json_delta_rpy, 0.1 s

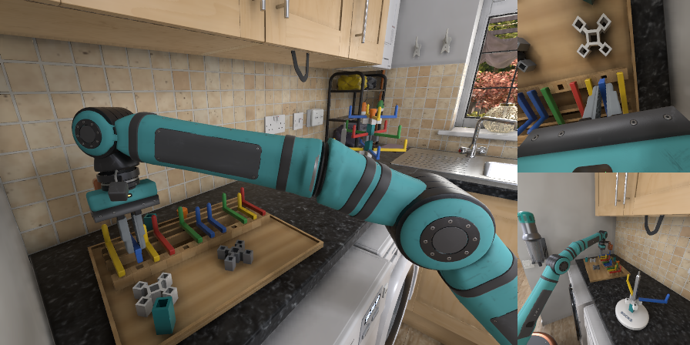R 618 731 78, -10 -3 -99, -24 97 0, 11. Base. Camera 132 698 363, 85 -43 -31, -46 -89 -2

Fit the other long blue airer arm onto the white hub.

{"arm": {"position": {"x": -0.9, "y": -16.8, "z": 13.9}, "rotation": {"roll": 0.2, "pitch": -1.1, "yaw": 5.7}, "grip": 0.00}}
